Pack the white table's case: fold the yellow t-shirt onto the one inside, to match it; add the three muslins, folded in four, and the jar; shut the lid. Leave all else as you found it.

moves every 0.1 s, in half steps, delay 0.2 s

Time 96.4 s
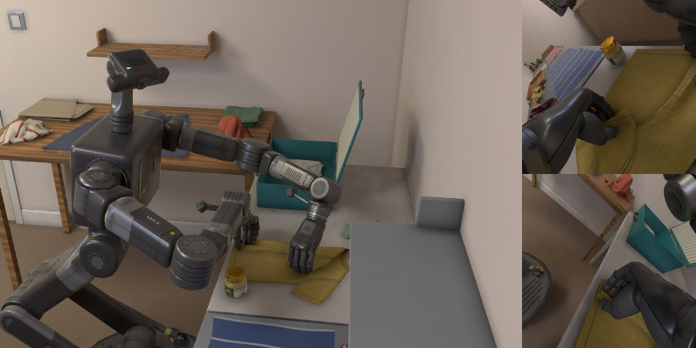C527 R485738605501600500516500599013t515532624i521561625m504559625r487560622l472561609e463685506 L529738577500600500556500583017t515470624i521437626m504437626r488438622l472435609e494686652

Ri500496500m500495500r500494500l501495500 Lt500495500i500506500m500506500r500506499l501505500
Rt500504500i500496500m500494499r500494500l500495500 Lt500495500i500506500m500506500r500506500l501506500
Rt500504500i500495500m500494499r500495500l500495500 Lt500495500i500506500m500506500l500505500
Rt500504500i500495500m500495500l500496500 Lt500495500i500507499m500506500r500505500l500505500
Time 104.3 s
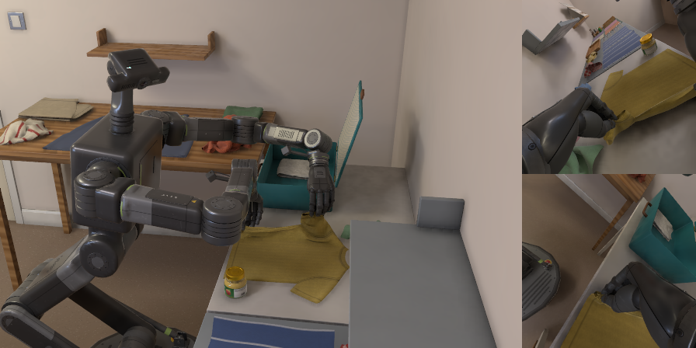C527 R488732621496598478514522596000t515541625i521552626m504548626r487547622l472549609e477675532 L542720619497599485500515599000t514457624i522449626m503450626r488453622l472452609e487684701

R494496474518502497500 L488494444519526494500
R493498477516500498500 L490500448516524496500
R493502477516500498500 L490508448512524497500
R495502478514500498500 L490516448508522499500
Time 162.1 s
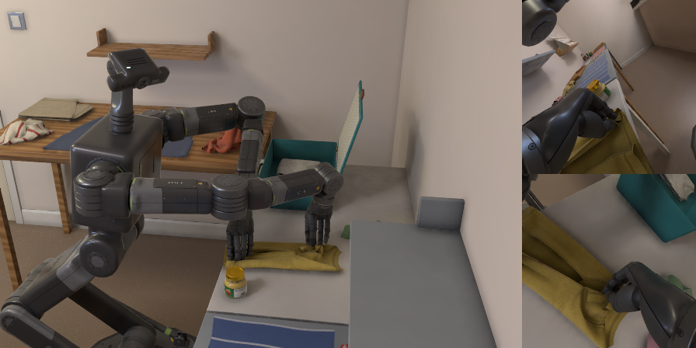C527 R538733595493589455492544589000t512552619i520555625m504559627r487550622l472552609e480673558 L481737585495595470508531595000t514458624i523447627m502450625r488453621l472451610e492667693

R496506506 L497498519490500502500e488512529
L496498512
hold
hold
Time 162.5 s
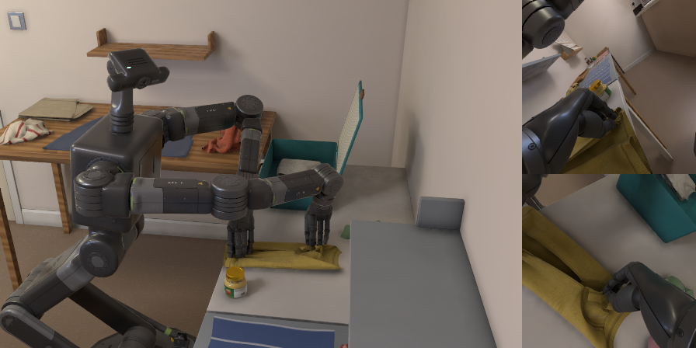C527 R538735596493589455492544589000t512552619i520555625m504559627r487550622l472552609e480674560 L481737589494593463508537593000t514458624i523447627m502450625r488453621l472451610e490668698

hold
hold
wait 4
Rt507521487i500481491m501485492r500501500 Lt506464479i496525488m503509495r500499501l500499500
Rt505506496i500491496m500493495r500506500l499506501 Lt503479490i497513494m501500498r499492501l498493501
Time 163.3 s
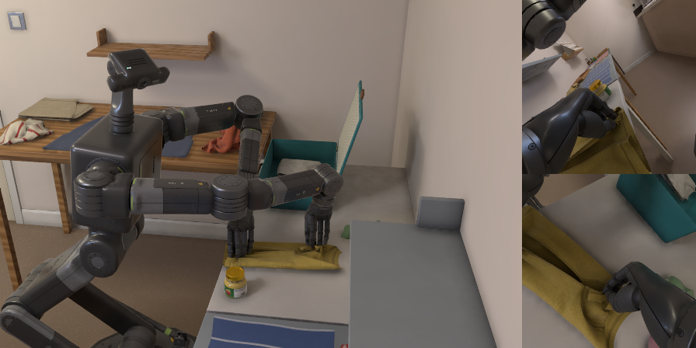C527 R538735596493589455492544589000t512552619i520555625m504559627r487550622l472552609e480674560 L481737589494593463508537593000t514458624i523447627m502450625r488453621l472451610e489668699

Rt504485504i501505500m500503498r500514500l500511500 L497498499t501503498i498495498m501489500r499482502l499485500e498512505
Rt504475505i502512500m501508498r500517501l500514500 Lt500516500i499487499m500485500r500482500l500484500e498512505
Rt504472506i501513501m501508499r500511500l501509499 Lt501519501i499486499m501485501
R497496499t502483503l501507500 Li500490500r501495499l501493499
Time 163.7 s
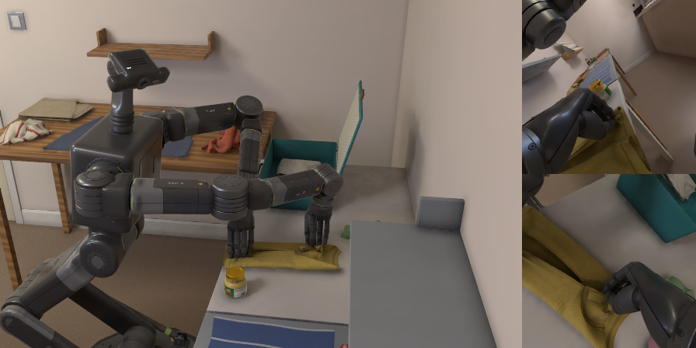C527 R538735596493589455492544589000t512546620i520558625m504561626r487560622l472560610e480674560 L481737590494593463508537593000t514458623i521444625m503443625r487440623l471441610e489669699

Rt500495501i500502500m500502500 Lt500505501i500497500m500497500l501496499
Rt500501500l500503500 Lt500500501m500501500
Lt500499500i500501500
R498498501 L497498499t500499500e496514506
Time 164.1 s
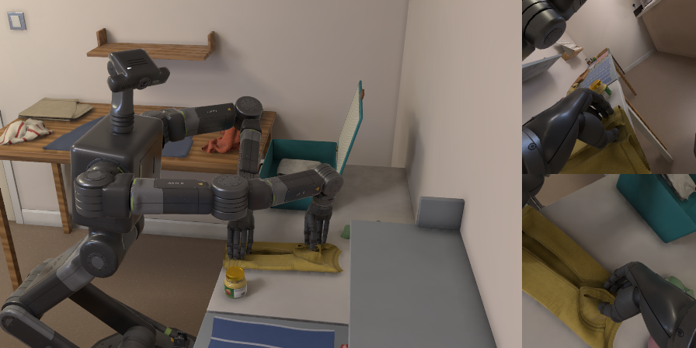C527 R538735596493589455492544589028t515525625i521568625m504568625r487567622l473569610e480674560 L481737590494593463508537593028t515475624i521432625m504431625r488432622l472431609e489669700

R497498503 L498498501e495516509
R497498503 Le495512509
R496498501 L497498503
R498496501 L497498503
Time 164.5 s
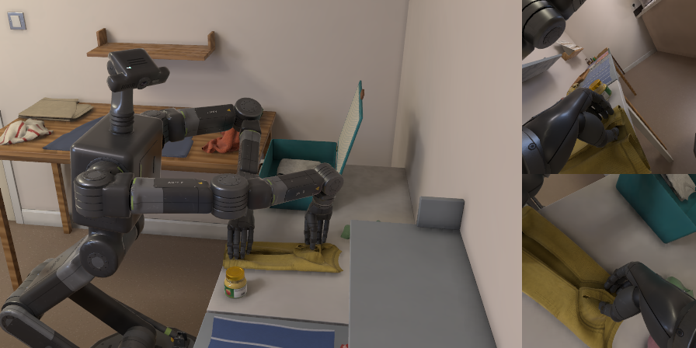C527 R538735597493589455492544589026t515526624i521567625m504568625r487567622l472570609e480674561 L481737590494593463508537593026t515474625i521433625m504433625r488432622l472431609e488671701

R497498503 L497498503
R498496505 L497498503
R498490505504502499500 L498494505504498499500
R499476503513508495500 L496484506513494499500e505466491
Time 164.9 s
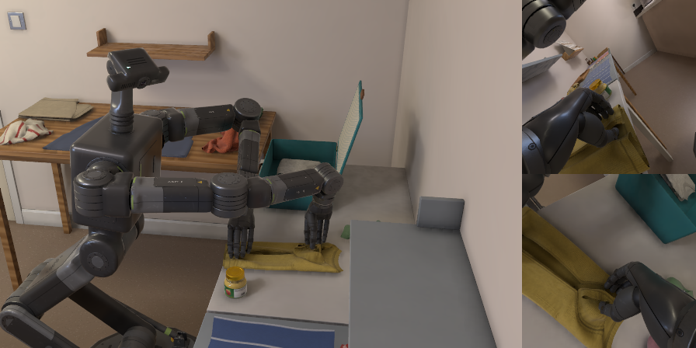C527 R538735598493589455492544589026t515526624i521567625m504568625r487567622l472570609e480674562 L481736591494593463508537593026t515474625i521433625m504433625r488432622l472431609e488672702

R496458500520514492500 L495468504522490500500e505464491
R493442499526516490500 L495456504528488500500
R489436500526518490500e499478416 L497452510528486500500
R488450498522522489500e493482423 L498458516522480500500
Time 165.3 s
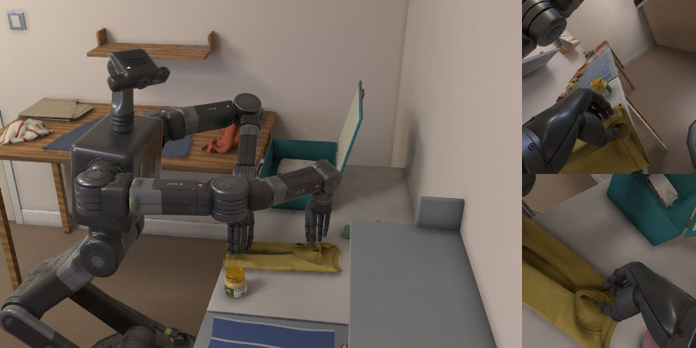C527 R538730599494593463499537593026t515526624i521567625m504568625r487567622l472570609e480673555 L481733593495596472504528596026t515474625i521433625m504433625r488432622l472431609e488667702

R484468493518526491500 L497470520515474500500
R476482484515528494500 L499476524512472502500
R468482474513530495500 L500478526510470503500
R458486465513532495500 L499480530509468501500
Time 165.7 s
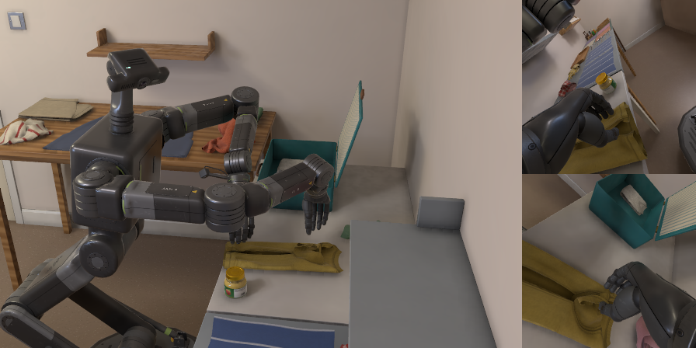C527 R536722599496597477515523596026t515526624i521567625m504568625r487567622l472570609e479669538 L482726596499599485490515598026t515474625i521433625m504433625r488432622l472431609e488661702

R450486456513532495500 L499482535509468501500
R440488447513530495500 L501484539509470501500
R433490441513530495500e440492395 L502484542509470501500
R424492436513530495500 L503486544511470500500
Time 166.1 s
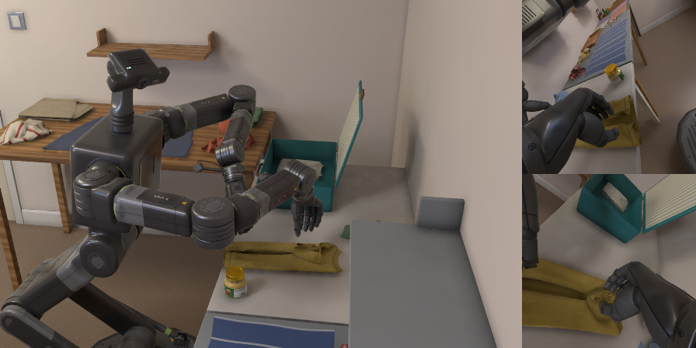C527 R528719592496599487536514592026t515526624i521567625m504568625r487567622l472570609e473669520 L482723603500600491469509595026t515474625i521433625m504433625r488432622l472431609e485661707

R417492428513532495500 L502488549512468502500
R412496421513530495500 L504492552510468503500
R418498425511528496500 L502496549509472501500
R447498455 L501498530506484500500
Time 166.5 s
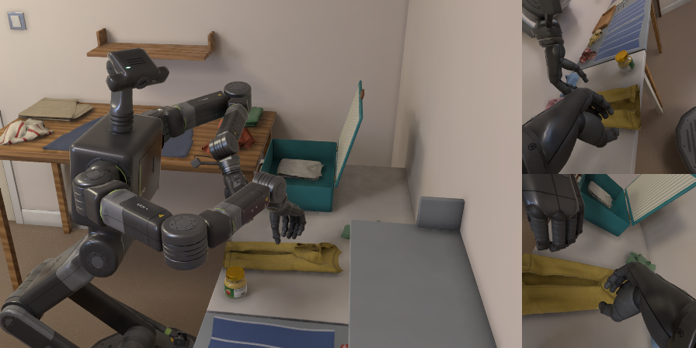C527 R514718579499600496555504583026t515526624i521567625m504568625r487567622l472570609e460668499 L483720613500600497450503586026t515474625i521433625m504433625r488432622l472431609e481659712

hold
hold
hold
R498498501 L498498501
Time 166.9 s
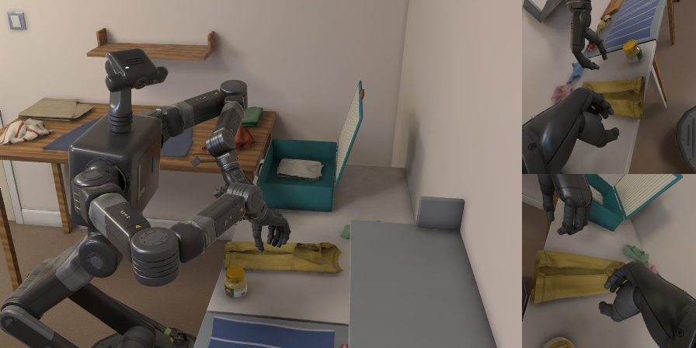C527 R505718572501600500563499578026t515526624i521567625m504568625r487567622l472570609e447669487 L483720618500600500441500581026t515474625i521433625m504433625r488432622l472431609e478659715

hold
hold
R499498498
R499498498 L498498501
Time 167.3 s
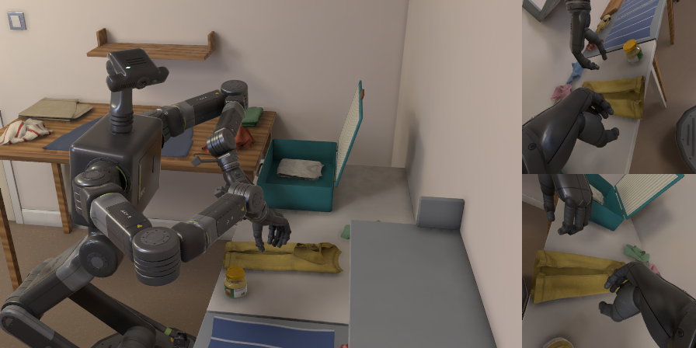C527 R505718572500600500563500578026t515526624i521567625m504568625r487567622l472570609e447669488 L483720618500600501441500581026t515474625i521433625m504433625r488432622l472431609e478659715

hold
hold
B498500500
B490500500
B480500500
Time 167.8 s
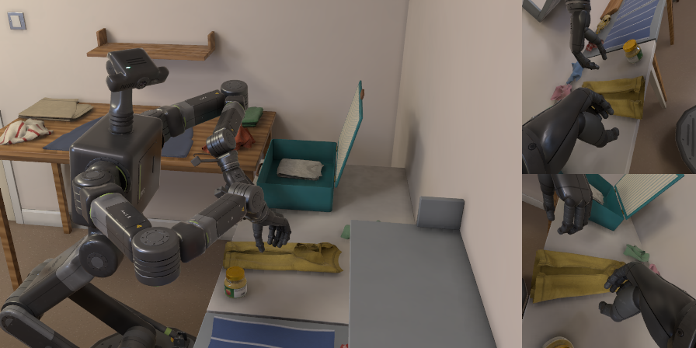C527 R505718571500600500563500578026t515526624i521567625m504568625r487567622l472570609e447669488 L483720618500600501441500581026t515474625i521433625m504433625r488432622l472431609e478659715

B477500500
B485500500
hold
hold
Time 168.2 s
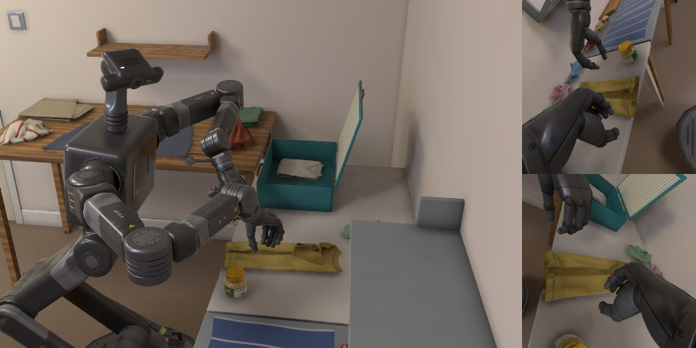C527 R499718572500600500563500578026t515526624i521567625m504568625r487567622l472570609e440669488 L477720619500600501441500581026t515474625i521433625m504433625r488432622l472431609e472659716

hold
hold
hold
hold
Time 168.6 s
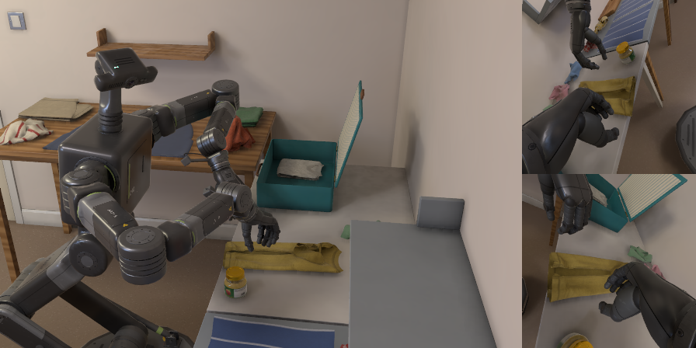C527 R498718572500600500563500578026t515526624i521567625m504568625r487567622l472570609e439669489 L476720619500600501441499581026t515474625i521433625m504433625r488432622l472431609e471659717

hold
hold
R480510508504510500500t500498500i500502500m500502500r500502500l500502500 L503508490496494501500t500502500i500498500m500498500r500498500l500498500
R457522517509520501500 L501518480492486501500
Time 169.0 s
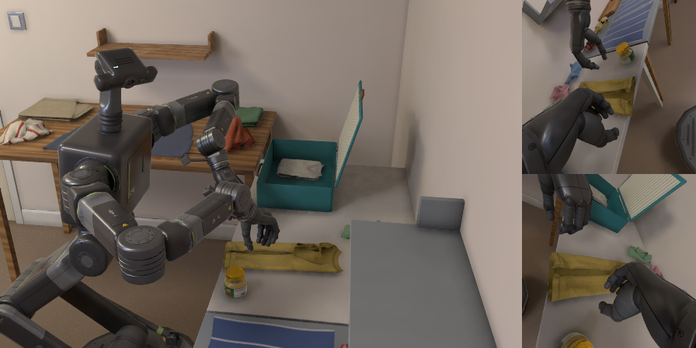C527 R497718573500600500563500578026t515526624i521567625m504568625r487567622l472570609e439669489 L476720619500600500441500581026t515474625i521433625m504433625r488432622l472431609e471659717

R442530521511526500500m500501500 L500524474490482502500
R444530521511528500500 L502524473490482502500
R444530521511528500500 L505524474490482502500
R445532520509528501500 L503524475488482503500
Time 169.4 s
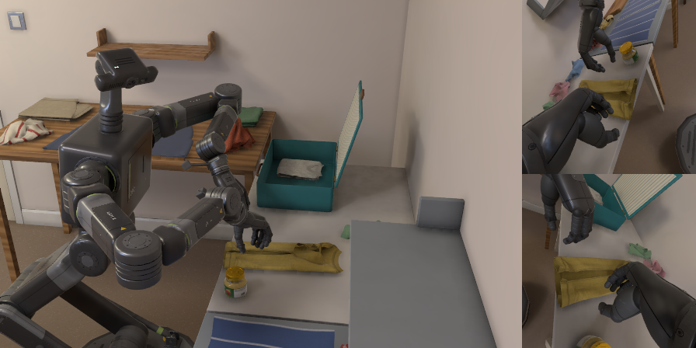C527 R491721575500600504571497571030t515524624i521569625m504570625r487569622l472572609e437672487 L476723616499600496436502577030t515476625i521431625m504431625r488430622l472429609e473662714

R444530522511526500500 L503524475488482503500
R448528521509524501500 L503522475491482504500
R465516514507516501500 L501514482494488502500
R485506506
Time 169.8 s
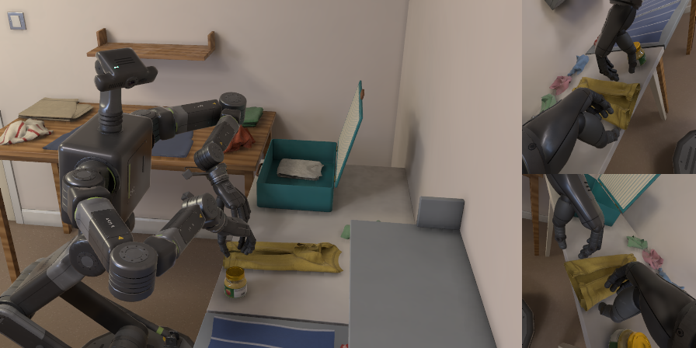C527 R481728579502599511582493556030t515524624i521569625m504569625r487569622l472572609e434678486 L477728610498599489427506568030t515476625i521431625m504431625r488430622l472429609e477669710

L498500501
R498498501500500500500
hold
hold
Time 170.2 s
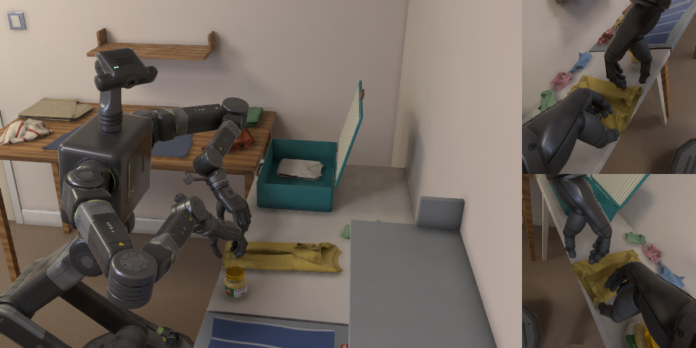C527 R477730581502599514586491550030t515524624i521569625m504569625r487569622l472572609e433682486 L478730608498599486423507564030t515476625i521431625m504431625r488430622l472429609e478672707

hold
hold
R501498502 L501498502
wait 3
R499516503 L497514499
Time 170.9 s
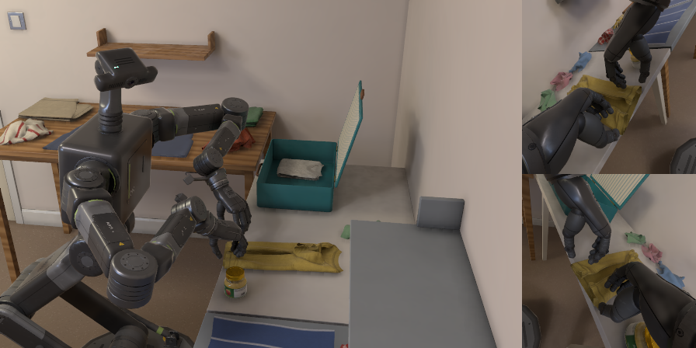C527 R477730581502599514586491550030t515524624i521569625m504569625r487569622l472572609e433682486 L478730608498599486423507564030t515476625i521431625m504431625r488430622l472429609e478672707

R500530504 L497530497
R500536504e502518506 L497536497e502522495
R499528503499502498500e501512504 L497526499e500514496
R498522501 L498520501
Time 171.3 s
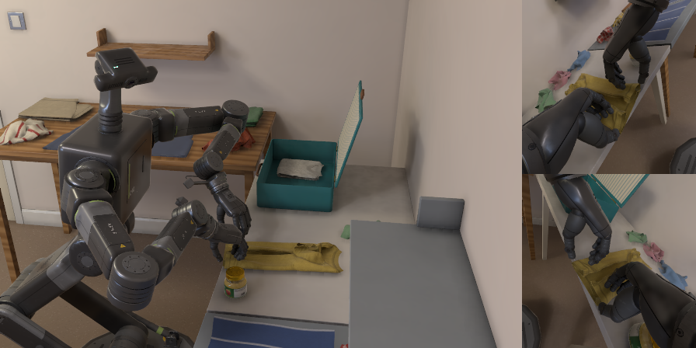C527 R477734582502599514586491550030t515524624i521569625m504569625r487569622l472572609e433684486 L478734608498599486423507564030t515476625i521431625m504431625r488430622l472429609e478675707

R498518501 L498516501
R498512501 L498512501
R498508501 L500508500
hold
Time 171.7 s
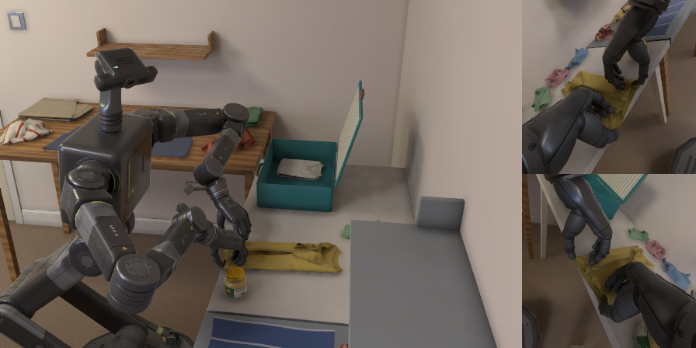C527 R477739582503599514587491549030t515524624i521569625m504569625r487569622l472572609e433686487 L478738608498599486423507564030t515476625i521431625m504431625r488430622l472429609e478677706

Rr500501500 L498502501
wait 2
R500500500t500505500i500496500m500496500r500494500l500495500 L500502500t500493499i500504500m500504500r500506500l500505500
hold
R503500501t500505500i500496500m500496500r500494500l500495500 L502502499t500494500i500505500m500504500r500506500l500505500
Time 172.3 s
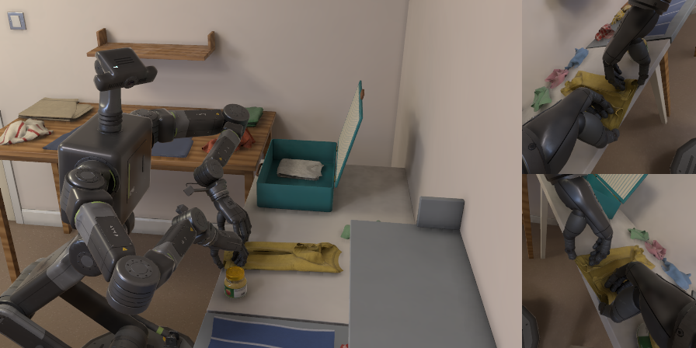C527 R477739582503599514587491549030t515524624i521569625m504569625r487570622l472572609e433687487 L478739608498599486423507564030t515476625i521431625m504431625r488430622l472429609e478678706

R503500501t500504500i500496500m500496500r500494500l500495500 L502502499t500497500i500505500m500504500r500506500l500505500
R503500501t500504500i500496500m500496500r500494500l500495500 L502502499t500497500i500505500r500506500l500505500
Rt500504500i500496500m500496500r500494500l500495500 L502500499t500496500i500505500m500503501r500506500l500505500
R503500501t500504500i500496500m500496500r500494500l501494500 L502500499t500496500i500505500m500503501r500506499l500505500
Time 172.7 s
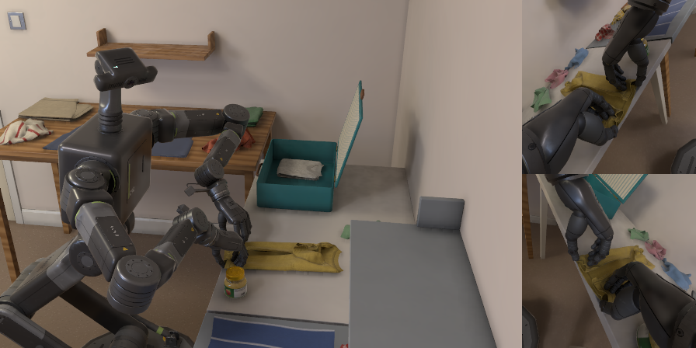C527 R478739582503599514587491549019t515530624i521564625m504564625r487563622l472565609e433687487 L479739607498599486423508564018t515469624i521436625m504437624r488437622l472435609e478678706

Rt499504500i500496500m500496501r500494500l501494500 L502502499500500500500t500496500i500506500m500504501r500506500l500505500
R503500501t499505500i500495500m500496501r500494499l500494500 L502502499t500496500i500506500m500504500r500505500l501505500
Rt500505500i500495500m500496500r500494499l500495500 L502502499t500495500i500506500m500505500r500505500l501505500
R500502500t500505500i500495500m500495500r500494500l500495500 Lt500495500i500507499m500504500r500506500l500505500
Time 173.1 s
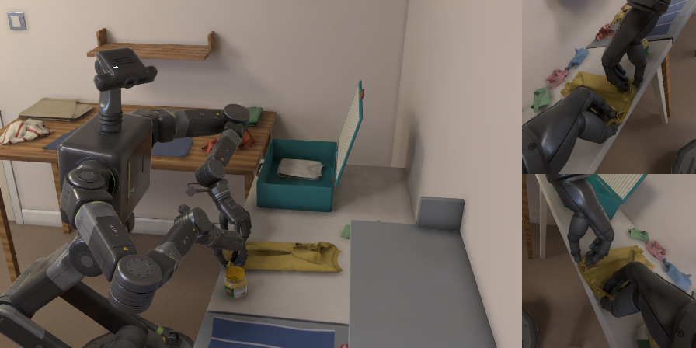C527 R479739582503599514587491549010t515535625i521560625m504560625r487555622l473558609e434687488 L479739607498599486423508564009t515465624i521442626m504441625r488445622l472442609e478678706

Rt500506500i500494500m500495500l500494500 Lt500494500i500508499m500504501r500506500l500505500
Rt500508500i500493500m500495500 Lt500493499i500507498m500504500l500505500
Ri500492498m500500499 Lt500491499m500505500
Rt500512496i500492497m500496498 Lt501487496i499507498m500502499
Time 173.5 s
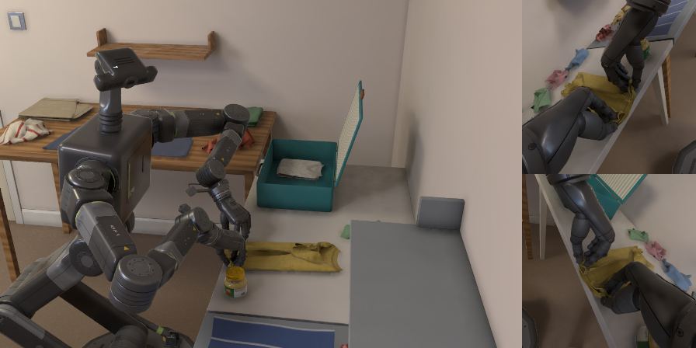C527 R479739583503599514587490549004t515537626i521556626m504556626r487548622l472551610e434687488 L480739606499599486423508564002t515463625i521447626m504445625r488451622l472448609e478678705

Rt502531488i498483493m500490496 Lt503471488i498515494m500506497
Rt505545478i497477489m500486494 Lt505458478i497523489m501510495
Rt506550474i499475487m501486494 Lt506456475i496526487m501511495
Li496526487
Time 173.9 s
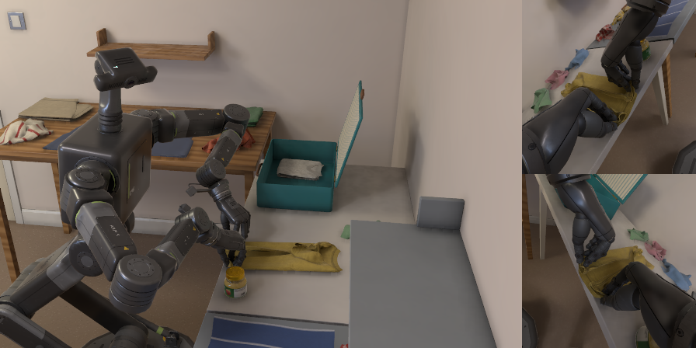C527 R479739583503599514587490549002t515536627i519552626m504555625r487547622l472549609e434687488 L480739606498599486423508564000t515462626i522448626m504448625r488453622l472452609e478678705

hold
hold
R500492500m500485493 L501490502
R502480499 L501478504
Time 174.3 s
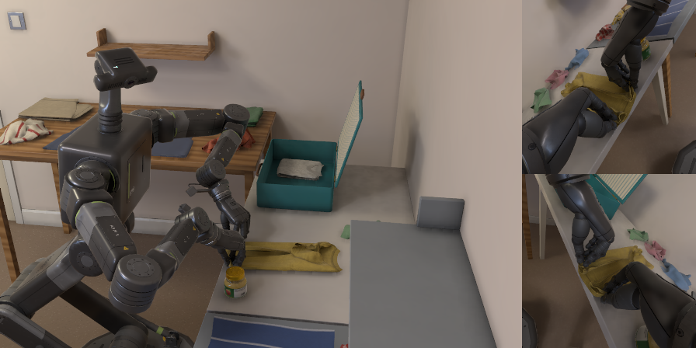C527 R479739582503599514587490549000t516539626i521554627m505555626r487547622l472549609e434687488 L480739607498599486423508564000t514460625i522448626m505449625r488453622l472452609e478678705

R502470499 L503468503
R501466497 L501466504
R499464498 L501466504e500470504
R501466497 L501468504
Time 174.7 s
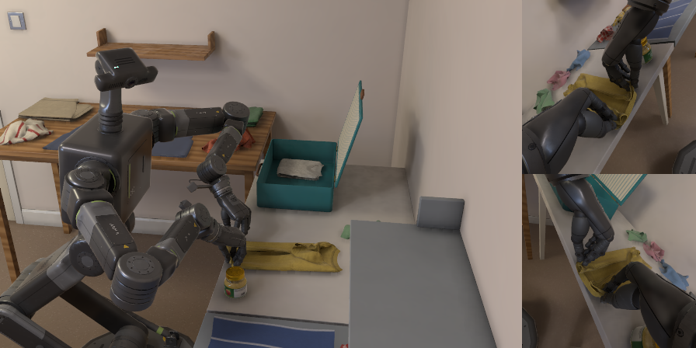C527 R479735582503599514587491549000t516539626i522554627m509555627r487547622l472549609e435685488 L480735607498599486423507564000t514460625i522448626m506449625r488453622l472452609e478676706

R500478500 L501478502
hold
hold
hold
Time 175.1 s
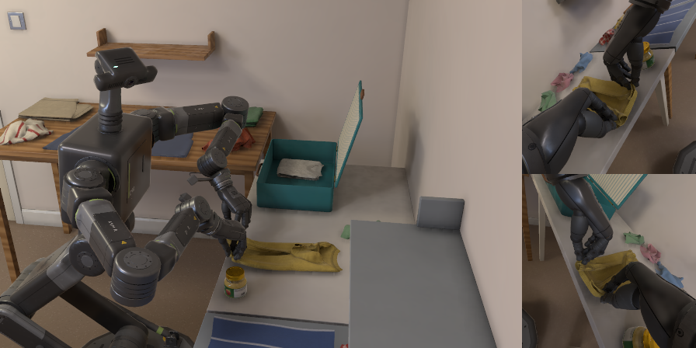C527 R480730582503599514587491549000t516539626i522554627m509555627r487547622l472549609e435682487 L481730607498599486423507564000t514460625i522448626m506449625r488453622l472452609e478671707

hold
R512474497500498500500 L513474501
R526452496 L529452501
R539438495 L541438501
R541444494 L542444498
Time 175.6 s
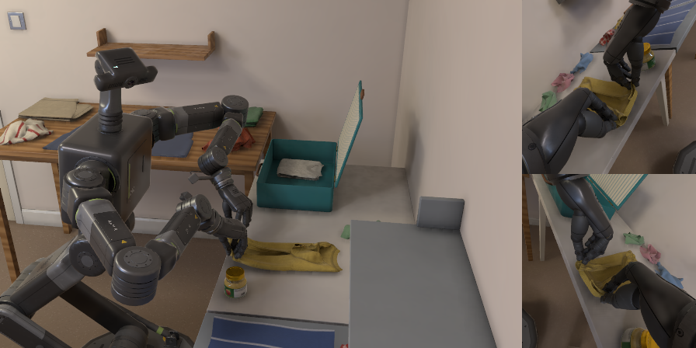C527 R481728581503599514586491549000t516539626i522554627m509555627r487547622l472549609e435681487 L483727607498599486423507564000t514460625i522448626m506449625r488453622l472452609e478670707

R545448495501500502500e516462507 L546448496501500502500
R547452494501500504500 L548452496
R552452494500500506500 L554452495500500504500e499464496
R553454494500500506500 L556454495500500506500
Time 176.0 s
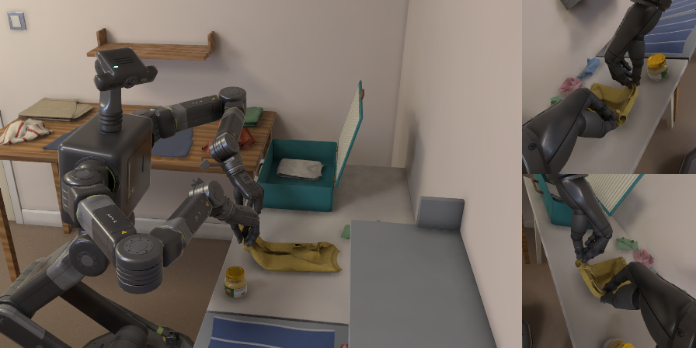C527 R490717580502599514586492550000t516539626i522554627m509555627r487547622l472549609e438674488 L491717607497599487423506564000t514460625i522448626m506449625r488453622l472452609e477663708

R556458495500500506500 L561460495501500508500
R560466493500500506500 L562466492501500508500
R561478495501500508500 L564476493501500508500
R565484495502500510500 L567482495501500508500
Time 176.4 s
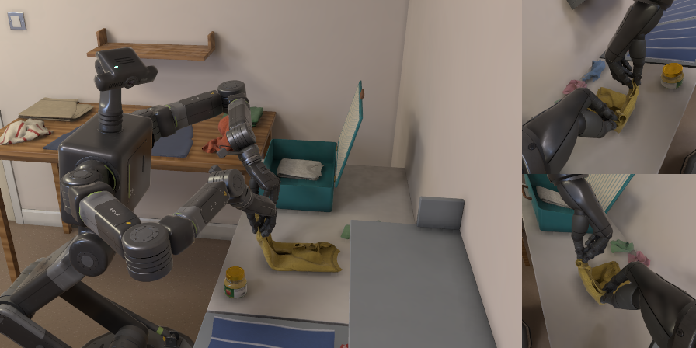C527 R501709579497599514587495550000t516539626i522554627m509555627r487547622l472549609e442669491 L503709606493599487423503564000t514460625i522448626m506449625r488453622l472452609e477656707

R567488495502500510500 L567490495502500510500
R569490494502500510500 L569492494502500510500e517500467
R567496495502500510500 L569496494502500510500e519504462
R565502495501500508500 L569500494501500508500e518504460
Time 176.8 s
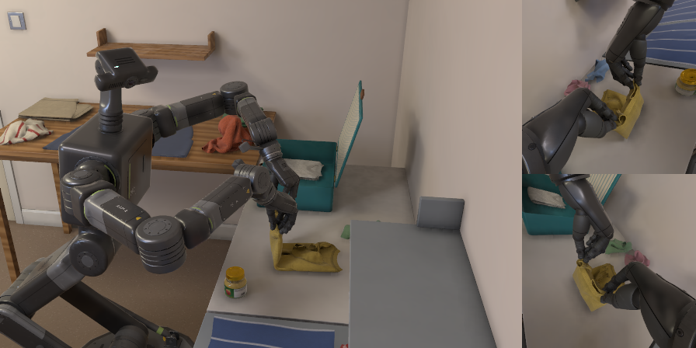C527 R514706578490598516587501550000t516539626i522554627m509555627r487547622l472549609e448667496 L516706605486598488423497564000t514460625i522448626m506449625r488453622l472452609e480656703

R564510493501500508500 L567510495501500508500
R562520494501500508500 L566520493501500508500
R561530495501500508500 L564530493501500508500
R557534496501500508500 L562534492501498508500
